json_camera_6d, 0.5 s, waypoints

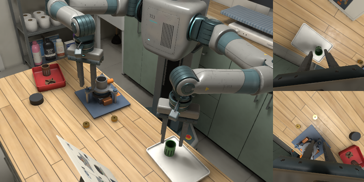R -201 -27 1094, -6 79 61, -97 -20 16, 39. L 124 173 927, -5 78 62, -98 -16 13, 52. Camera 777, 5 -79 -62
{"right": {"position": [-0.201, -0.027, 1.094], "rotation": [-0.248, 0.586, -0.772, -0.967, -0.195, 0.163], "gripper": 0.039}, "left": {"position": [0.124, 0.173, 0.927], "rotation": [-0.200, 0.601, -0.774, -0.978, -0.164, 0.125], "gripper": 0.052}}

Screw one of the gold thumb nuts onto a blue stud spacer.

{"right": {"position": [-0.113, 0.043, 1.060], "rotation": [-0.036, 0.612, -0.790, -0.998, -0.063, -0.003], "gripper": 0.039}, "left": {"position": [0.124, 0.173, 0.928], "rotation": [-0.210, 0.595, -0.776, -0.976, -0.171, 0.133], "gripper": 0.052}}
